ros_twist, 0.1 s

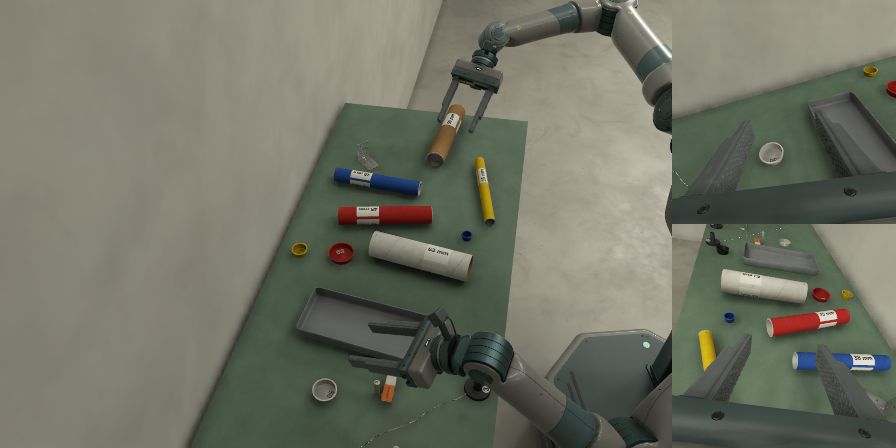R 552 -445 195, 48 70 -53, 85 -52 8, 78. L 839 222 188, 77 -46 -45, -51 -86 0, 75. Base. Camera 845 881 1208, 3 -70 -72, -100 3 -7

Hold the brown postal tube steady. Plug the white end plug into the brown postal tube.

right_twist: {linear: {x: 0.009, y: -0.177, z: -0.142}, angular: {x: -0.08, y: 0.10, z: 0.21}}
right_gripper: {position: 0.073}
left_twist: {linear: {x: 0.124, y: 0.004, z: -0.162}, angular: {x: 0.11, y: 0.20, z: 0.09}}
left_gripper: {position: 0.070}
cmd_vel: {linear: {x: 0.000, y: 0.000}, angular: {z: 0.00}}
